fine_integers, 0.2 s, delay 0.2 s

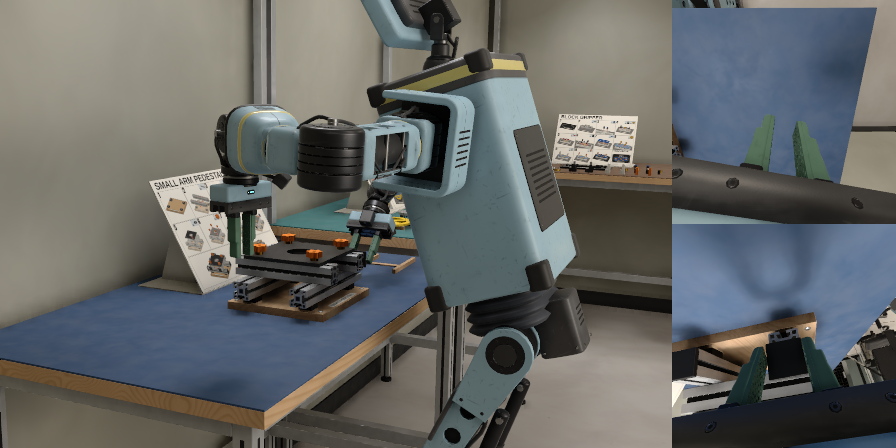R 326 -191 77, 0 68 -74, -100 0 -1, 39. L 302 414 212, 0 0 -100, 23 97 0, 22. Base. Camera -474 1698 525, 41 -89 -17, -91 -42 1
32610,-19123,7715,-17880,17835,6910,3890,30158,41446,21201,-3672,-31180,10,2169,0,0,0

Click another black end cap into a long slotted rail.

32590,-18982,6787,-17894,17835,6918,2893,30161,41438,21191,-3675,-31176,8,2169,0,-2,0
